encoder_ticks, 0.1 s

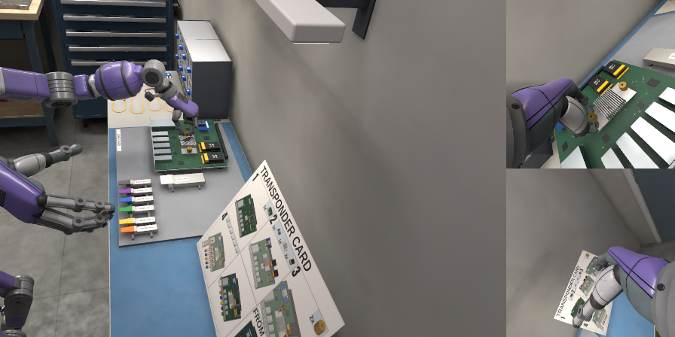R joints 39 75 41 139 -114 95 -42, 421 -356 414, 86 43 -27, 35 -89 -30, 96, tips 15 -12 123, 21 106 124, 4 106 125, -13 107 122. L joints 77 36 -30 69 51 -70 -6, 660 295 53, 0 1 -100, -96 28 1, 6, tips 15 -32 123, 16 -62 125, 7 -44 65, -10 -41 57. Torso joints 438. Base. Camera 487 -845 815, 28 74 -61, 96 -27 11
2487,2902,2513,3626,748,3130,1567,96,15,-12,123,21,106,124,4,106,125,-13,107,122,2930,2461,1702,2836,2633,1246,1979,6,15,-32,123,16,-62,125,7,-44,65,-10,-41,57,438,0,0,2048

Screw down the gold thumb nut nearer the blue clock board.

2487,2902,2513,3626,747,3130,1567,96,15,-12,123,21,106,124,4,106,125,-13,107,122,2908,2435,1687,2916,2407,1178,2361,7,16,-31,123,16,-63,125,7,-44,66,-10,-41,58,438,0,0,2048
